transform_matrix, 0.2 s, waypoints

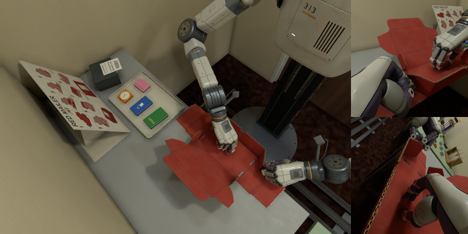R 437 -25 838, 21 1 -98, 12 99 3, 23, tips 14 30 123, 23 66 124, 6 68 125, -9 41 64, -21 40 58. L 398 137 856, 11 -67 -73, -91 23 -34, 0, tips 21 -44 81, 18 -45 124, 6 -43 75, -10 -40 67, -22 -39 60. Base. Camera 760 143 1725, -27 -39 -88, -74 67 -8
right matrix: -0.970 0.124 0.210 0.437 0.128 0.992 0.007 -0.025 -0.208 0.034 -0.978 0.838; gripper: 0.023; thumb: 0.014 0.030 0.123; index: 0.023 0.066 0.124; middle: 0.006 0.068 0.125; ring: -0.009 0.041 0.064; little: -0.021 0.040 0.058
left matrix: -0.395 -0.912 0.111 0.398 -0.708 0.225 -0.669 0.137 0.585 -0.342 -0.735 0.856; gripper: 0.000; thumb: 0.021 -0.044 0.081; index: 0.018 -0.045 0.124; middle: 0.006 -0.043 0.075; ring: -0.010 -0.040 0.067; little: -0.022 -0.039 0.060
base: 0.000 0.000 0.000

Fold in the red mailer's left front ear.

right matrix: -0.971 0.125 0.203 0.437 0.125 0.992 -0.014 -0.030 -0.203 0.012 -0.979 0.825; gripper: 0.029; thumb: 0.015 0.026 0.124; index: 0.024 0.068 0.125; middle: 0.006 0.069 0.125; ring: -0.009 0.041 0.065
left matrix: -0.410 -0.912 -0.017 0.407 -0.675 0.316 -0.667 0.122 0.614 -0.262 -0.745 0.859; index: 0.018 -0.048 0.125
base: 0.000 0.000 0.001
